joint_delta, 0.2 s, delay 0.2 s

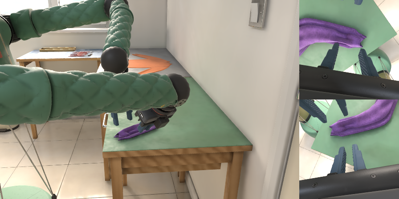R joints 93 62 -103 99 129 -78 -93, 709 -324 846, -34 53 -77, 84 54 0, 16. L joints 103 1 -107 98 95 -75 38, 639 -253 845, 8 5 -100, -83 -54 -10, 44. Torso joints 554. Base. Camera 671 -1067 1220, 7 93 -35, 100 -8 0

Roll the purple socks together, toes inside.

R495496503494506488482500 L499492498497497499514500 B500500500
